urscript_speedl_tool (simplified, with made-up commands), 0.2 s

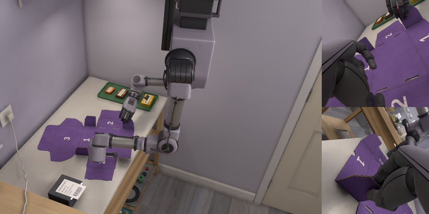R -104 1324 1454, -35 90 -25, 0 -27 -96, 0, tips 15 39 123, 21 51 125, 5 52 124, -11 50 121, -29 49 109. L -217 1315 1197, -5 96 27, 18 28 -94, 28, tips 15 -17 108, 24 -76 110, 5 -44 75, -11 -40 66, -27 -38 60. Base. Camera 1380, 5 64 77, 100 -7 0

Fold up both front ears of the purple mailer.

right: speedl(in_tool([0.000, 0.000, 0.000, 0.00, 0.00, 0.00]), a=5)
right: rq_move(255)
right: set_thumb([-0.003, -0.009, 0.004])
right: set_index([0.000, 0.000, 0.000])
right: set_middle([0.000, 0.000, 0.000])
right: set_ring([0.000, 0.000, 0.000])
right: set_little([0.000, 0.000, 0.000])
left: speedl(in_tool([0.153, 0.070, 0.022, 0.04, -0.03, 0.00]), a=5)
left: rq_move(179)
left: set_thumb([0.000, 0.000, 0.000])
left: set_index([0.000, 0.000, 0.000])
left: set_middle([0.000, 0.000, 0.000])
left: set_ring([0.000, 0.000, 0.000])
left: set_little([0.000, 0.000, 0.000])
set_base([0.000, 0.000, 0.00])
